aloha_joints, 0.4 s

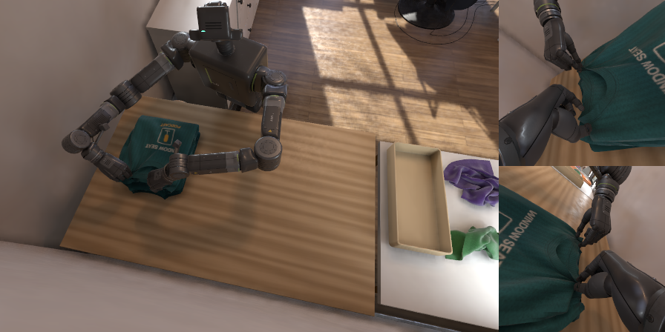R joints 89 19 -47 46 92 -94 -64, 640 -132 107, 0 6 -100, 1 100 6, 0, tips 15 38 126, 17 52 126, 6 45 63, -10 43 56, -22 42 51. L joints 106 27 -93 82 97 -50 -2, 599 9 92, 3 -5 -100, -54 84 -5, 17, tips 15 -25 124, 15 -69 125, 6 -44 75, -10 -41 66, -21 -39 59. Torso joints 179. Base. Camera 730 499 1070, -34 -21 -92, -49 87 -1
[1.848, 0.465, -1.630, 1.437, 1.688, -0.872, -0.035, 0.17, 0.015, -0.025, 0.124, 0.015, -0.069, 0.125, 0.006, -0.044, 0.075, -0.010, -0.041, 0.066, -0.021, -0.039, 0.059, 1.559, 0.337, -0.822, 0.811, 1.613, -1.640, -1.125, 0.00, 0.015, 0.038, 0.126, 0.017, 0.052, 0.126, 0.006, 0.045, 0.063, -0.010, 0.043, 0.056, -0.022, 0.042, 0.051, 0.179, 0.000, 0.000, 0.000]

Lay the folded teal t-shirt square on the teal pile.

[1.839, 0.466, -1.632, 1.439, 1.680, -0.864, -0.035, 0.17, 0.015, -0.025, 0.124, 0.015, -0.070, 0.125, 0.006, -0.043, 0.074, -0.010, -0.041, 0.065, -0.021, -0.039, 0.059, 1.559, 0.337, -0.822, 0.810, 1.613, -1.640, -1.125, 0.00, 0.016, 0.053, 0.121, 0.019, 0.040, 0.122, 0.006, 0.045, 0.063, -0.010, 0.043, 0.056, -0.021, 0.041, 0.051, 0.179, 0.000, 0.000, 0.000]
